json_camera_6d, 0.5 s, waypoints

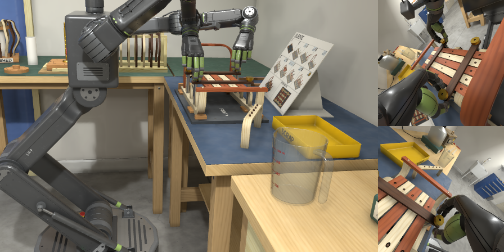R 25 -180 1414, -4 95 32, 18 33 -93, 34, tips 15 22 124, 23 71 125, 6 71 125, -10 40 66, -22 39 60. L 197 -238 1601, -4 94 33, 33 -30 90, 33, tips 15 -23 124, 24 -70 125, 7 -71 125, -10 -40 66, -21 -39 59. Base. Camera 1264, 4 -94 -33
{"right": {"position": [0.025, -0.180, 1.414], "rotation": [0.982, -0.023, 0.185, 0.182, 0.325, -0.928], "gripper": 0.034, "thumb": [0.015, 0.022, 0.124], "index": [0.023, 0.071, 0.125], "middle": [0.006, 0.071, 0.125], "ring": [-0.010, 0.040, 0.066], "little": [-0.022, 0.039, 0.060]}, "left": {"position": [0.197, -0.238, 1.601], "rotation": [-0.944, -0.142, 0.297, 0.327, -0.297, 0.897], "gripper": 0.033, "thumb": [0.015, -0.023, 0.124], "index": [0.024, -0.070, 0.125], "middle": [0.007, -0.071, 0.125], "ring": [-0.010, -0.040, 0.066], "little": [-0.021, -0.039, 0.059]}, "base": [0.000, 0.000, 0.000]}

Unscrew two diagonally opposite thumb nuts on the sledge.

{"right": {"position": [0.025, -0.179, 1.412], "rotation": [0.976, -0.032, 0.215, 0.213, 0.324, -0.922], "gripper": 0.006, "thumb": [0.016, 0.031, 0.123], "index": [0.024, 0.065, 0.125], "middle": [0.006, 0.065, 0.124], "ring": [-0.010, 0.040, 0.065], "little": [-0.021, 0.039, 0.059]}, "left": {"position": [0.195, -0.237, 1.599], "rotation": [-0.954, -0.133, 0.268, 0.296, -0.302, 0.906], "gripper": 0.006, "thumb": [0.015, -0.031, 0.123], "index": [0.023, -0.066, 0.125], "middle": [0.006, -0.065, 0.124], "ring": [-0.010, -0.040, 0.065], "little": [-0.022, -0.040, 0.059]}, "base": [0.000, 0.000, 0.000]}
